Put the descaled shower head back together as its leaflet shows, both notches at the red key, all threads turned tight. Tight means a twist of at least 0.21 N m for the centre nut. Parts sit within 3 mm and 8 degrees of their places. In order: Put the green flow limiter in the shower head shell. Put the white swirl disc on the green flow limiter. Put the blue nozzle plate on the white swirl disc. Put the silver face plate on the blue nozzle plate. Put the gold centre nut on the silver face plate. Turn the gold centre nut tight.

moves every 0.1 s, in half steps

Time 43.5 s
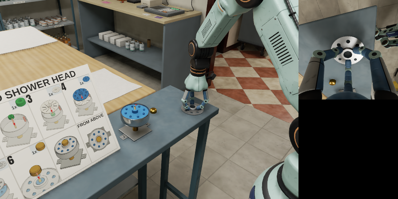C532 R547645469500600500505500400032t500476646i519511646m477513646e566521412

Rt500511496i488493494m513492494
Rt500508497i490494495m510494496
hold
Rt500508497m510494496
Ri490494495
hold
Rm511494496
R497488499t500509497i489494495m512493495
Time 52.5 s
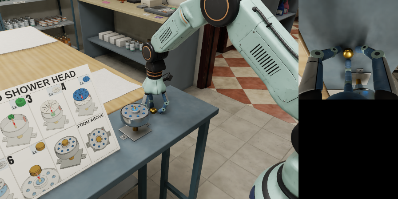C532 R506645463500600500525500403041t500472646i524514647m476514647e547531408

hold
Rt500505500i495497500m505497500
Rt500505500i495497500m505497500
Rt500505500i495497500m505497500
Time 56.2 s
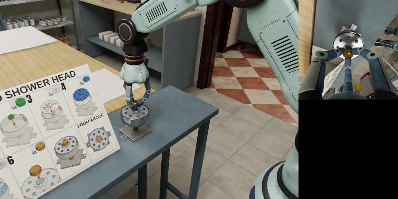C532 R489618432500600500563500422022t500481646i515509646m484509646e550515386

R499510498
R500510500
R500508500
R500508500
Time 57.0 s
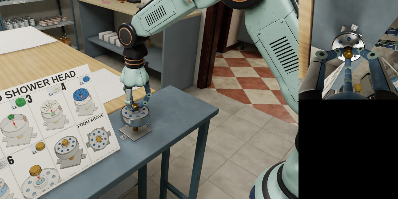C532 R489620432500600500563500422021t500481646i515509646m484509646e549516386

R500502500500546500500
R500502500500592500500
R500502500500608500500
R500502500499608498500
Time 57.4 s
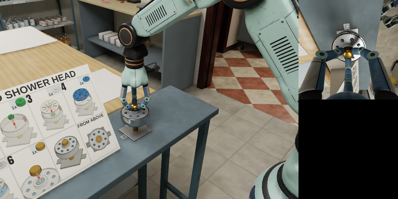C532 R489620432500600500502500400021t500481646i516509646m484509646e549516386

R500502500499610498500
R500502500500608500500
R500502500498608501500
R500502500498610501500
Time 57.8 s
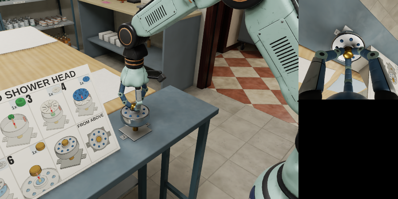C532 R489621432500600500428500431021t500481646i516509646m484509646e549516386

R500502500500610500500
R500502500500610500500
R500502500498608501500
R500502500498610501500
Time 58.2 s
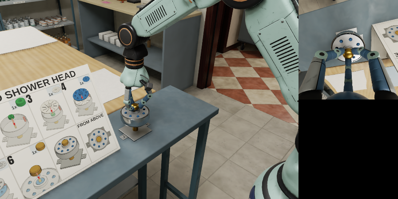C532 R489621432500600500400500508021t500481646i516509646m484509646e549516386

R500502500497610499500
R500502500498608501500
R500502500500608500500
R500502500500608500500
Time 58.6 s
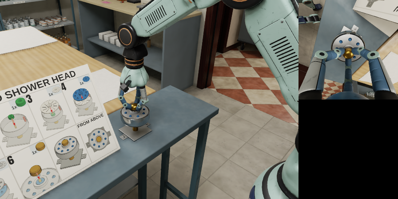C532 R489621431500600500438500579021t500481646i516509646m484510646e549516386

R500502500500608500500
R500502500498610501500
R500502500498608501500
R500502500500608500500
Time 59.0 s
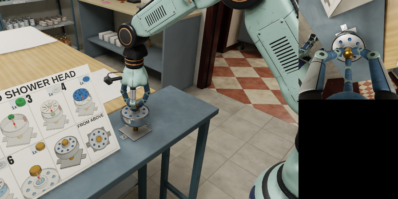C532 R489621432500600500517500599021t500481646i516509646m484510646e549516386

R500502500500608500500
R500502500500608500500
R500502500500610500500
R500502500500610500500
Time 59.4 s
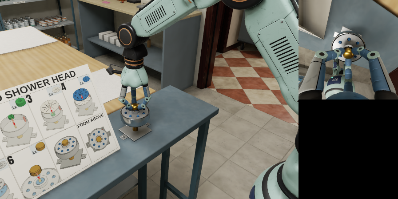C532 R489621432500600500578500563021t500481646i516509646m484510646e549516386

R500502500500608500500
R500502500500610500500t500509496i488495494m512492494
R500502500500608500500t500503499i496498499m504497499
R500502500500600500500t500499500i501500500m499500500
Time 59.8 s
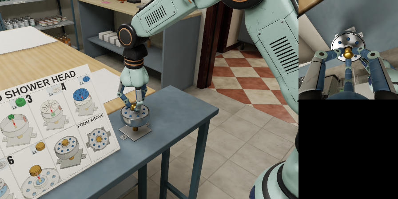C532 R489621432500600500597500475023t500480646i517509646m484510647e549516386

R500502500500562500500t500497500i502501500m497501500
Rt500495500i504503500m496502500
Rt500492500i507505500m492504500
R500500500500500500500t500495500m494503500
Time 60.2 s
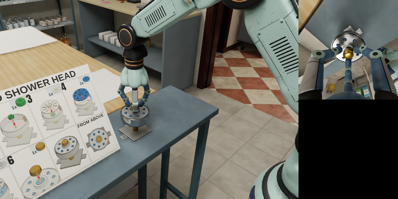C532 R489621432500600500591500458036t500473646i522512646m478513647e549516386

Ri503503500
R500500500500492500500i501501500
R500498500500450500500
R500496500500406500500
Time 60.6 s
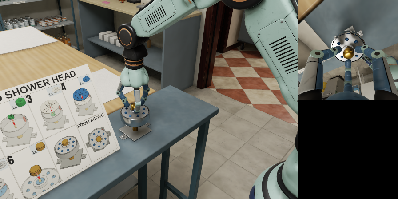C532 R489621432500600500599500483040t500472646i524514646m476514647e549516386

R500496500500386500500
R500498500500384500500t500500501
R500500500500382500500
R500500500500384500500
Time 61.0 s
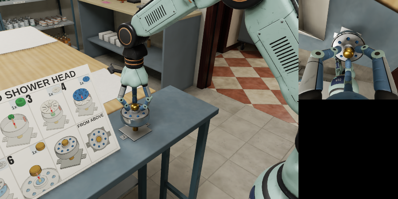C532 R489620431500600500576500565040t500472647i524514646m476514647e549516386

R500500500501382502500
R500500500501382502500
R500500500500384500500
R500500500500382500500
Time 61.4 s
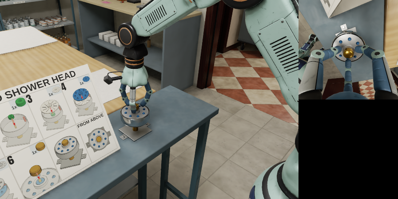C532 R489620431500600500496500600040t500472647i524514646m476514647e549516386

R500500500500382500500
R500500500502384499500
R500500500502384499500
R500500500500384500500
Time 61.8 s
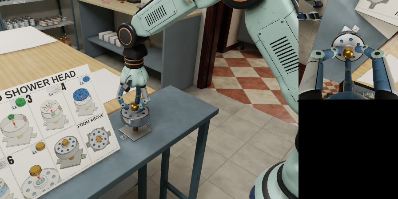C532 R489620431500600500420500559040t500472647i524514646m476514647e549516386

R501500502500384500500
R501500502500382500500
R500500500500382500500
R497500499500382500500
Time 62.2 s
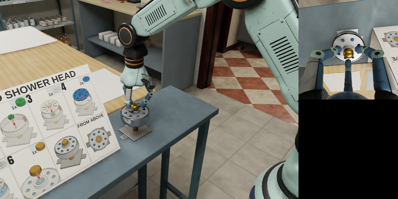C532 R489620432500600500403500474040t500472647i524514646m476514647e549516386

R499500498500384500500
R500500500500384500500
R500500500503384501500
R500502500503384501500
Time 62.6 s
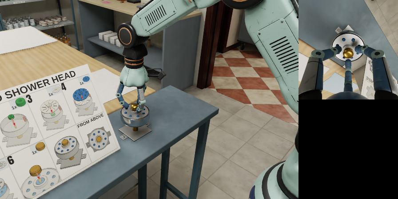C532 R489620432500600500460500408040t500472647i524514646m476514647e549516386

R500500500500382500500
R500500500500384500500t500506500i496498500m504498500
R500500500500382500500
R500500500502390499500t500506500i496498500m504498500
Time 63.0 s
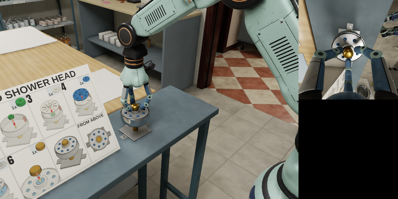C532 R489620432500600500545500411032t500478647i521512646m479512647e549516386

R500500500502432499500t500506500i496498500m504497500
R500500500500476500500t500506500i496498500m504497500
Rt500501499i496498500m504497500
Rt500500499i496497500m505498500
Rt500505498i498498499m503499499
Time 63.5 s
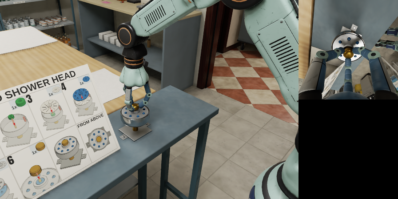C532 R489620432500600500562500422025t500480647i517510647m482510647e549516386

Rt500511497i492495496m509495496
R500500500500526500500t500515494i486492492m514492492
R502500499500570500500t500516493i484491491m516491491
R502500499500598500500
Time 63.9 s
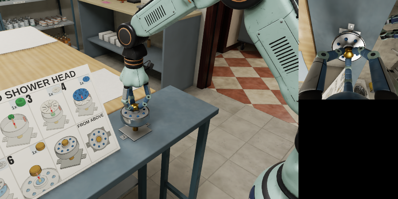C532 R489620432500600500532500405021t500482647i517510646m484509646e549516386

R502498499500608500500t500514493
R502498499498610501500
R501500497498610501500
R501498497499610498500
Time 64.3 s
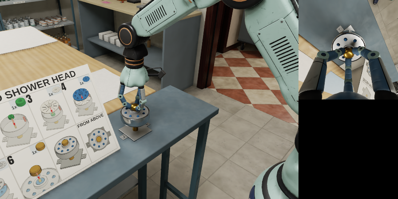C532 R489621432500600500452500413021t500483647i517510646m484509646e549516386

R499498498499606498500
R499500498498608501500
R499498498498610501500
R499498498500610500500
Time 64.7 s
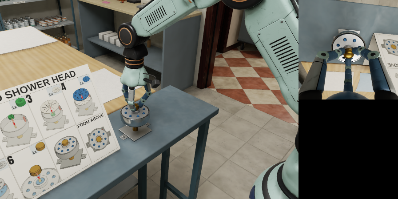C532 R489621432500600500403500477021t500483647i517510646m484509646e549516386

R499498498500608500500
R497498499500608500500
R497498499498610501500
R497498499498608501500
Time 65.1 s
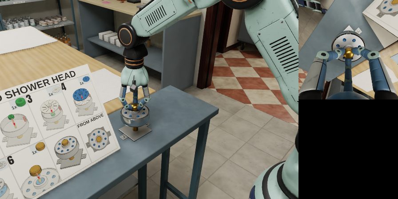C532 R489621432500600500418500557021t500483647i517510646m484509646e549516386

R498498501500608500500
R498498501500608500500
R498498501501608502500
R498498501501610502500
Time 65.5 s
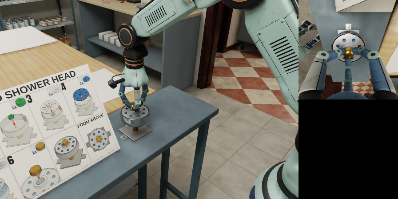C532 R489621431500600500486500599021t500483647i517510646m484509646e549516386

R498498501500608500500t500514494i484491491m514490492
R499498503500606500500
R499498503500608500500
R501498502500610500500
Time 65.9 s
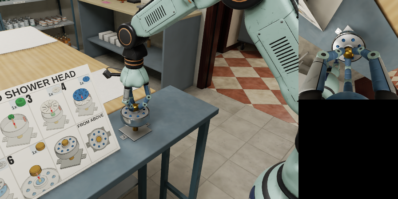C532 R489621431500600500564500577021t500482647i516510646m483509646e549516386

R501498502500608500500
R501498502500608500500
R501500502500608500500
R501500502500610500500t500507497i492495496m508495496
